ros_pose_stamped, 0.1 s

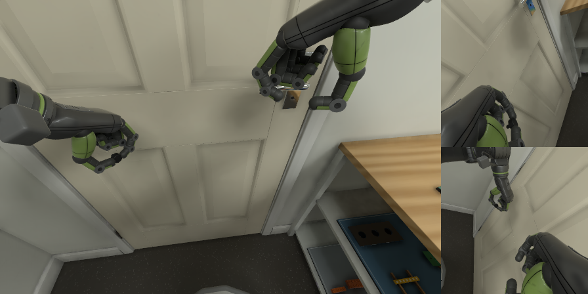R 302 -131 1079, 0 0 -100, 57 82 0, 18, tips 17 24 106, 17 70 108, 7 44 74, -10 40 66, -21 39 59. L 363 158 944, -1 0 -100, -81 58 1, 4, tips 18 -33 106, 19 -59 108, 6 -45 62, -10 -43 56, -22 -42 51. Base. Head -7 43. Camera 107 -10 1202, 72 -9 -69, -12 -99 0
right_pose: {position: {x: 0.3018, y: -0.1307, z: 1.0793}, orientation: {x: -0.301, y: -0.954, z: 0.000, w: 0.000}}
right_gripper: {position: 0.0176}
right_thumb: {thumb_x: 0.0169, thumb_y: 0.0241, thumb_z: 0.1062}
right_index: {index_x: 0.0174, index_y: 0.0700, index_z: 0.1077}
right_middle: {middle_x: 0.0065, middle_y: 0.0435, middle_z: 0.0738}
right_ring: {ring_x: -0.0102, ring_y: 0.0403, ring_z: 0.0657}
right_little: {little_x: -0.0212, little_y: 0.0392, little_z: 0.0593}
left_pose: {position: {x: 0.3632, y: 0.1576, z: 0.9436}, orientation: {x: 0.457, y: -0.889, z: -0.002, w: 0.005}}
left_gripper: {position: 0.0043}
left_thumb: {thumb_x: 0.0176, thumb_y: -0.0327, thumb_z: 0.1064}
left_index: {index_x: 0.0192, index_y: -0.0591, index_z: 0.1083}
left_middle: {middle_x: 0.0061, middle_y: -0.0448, middle_z: 0.0623}
left_ring: {ring_x: -0.0102, ring_y: -0.0433, ring_z: 0.0555}
left_little: {little_x: -0.0217, little_y: -0.0416, little_z: 0.0508}
base: {forward: 0.0000, left: 0.0000, turn_left: 0.000}
head: {pan: -0.122, tilt: 0.752}

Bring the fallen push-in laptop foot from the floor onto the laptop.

right_pose: {position: {x: 0.2983, y: -0.1309, z: 1.0805}, orientation: {x: -0.301, y: -0.954, z: -0.001, w: -0.002}}
right_gripper: {position: 0.0179}
right_thumb: {thumb_x: 0.0169, thumb_y: 0.0243, thumb_z: 0.1062}
right_index: {index_x: 0.0174, index_y: 0.0699, index_z: 0.1078}
right_middle: {middle_x: 0.0065, middle_y: 0.0435, middle_z: 0.0739}
right_ring: {ring_x: -0.0103, ring_y: 0.0403, ring_z: 0.0653}
right_little: {little_x: -0.0208, little_y: 0.0393, little_z: 0.0591}
left_pose: {position: {x: 0.3603, y: 0.1577, z: 0.9450}, orientation: {x: 0.457, y: -0.889, z: -0.002, w: 0.003}}
left_gripper: {position: 0.0000}
left_thumb: {thumb_x: 0.0179, thumb_y: -0.0369, thumb_z: 0.1041}
left_index: {index_x: 0.0194, index_y: -0.0518, index_z: 0.1047}
left_ring: {ring_x: -0.0103, ring_y: -0.0436, ring_z: 0.0552}
left_little: {little_x: -0.0213, little_y: -0.0415, little_z: 0.0509}
base: {forward: -0.0277, left: -0.0040, turn_left: 0.000}
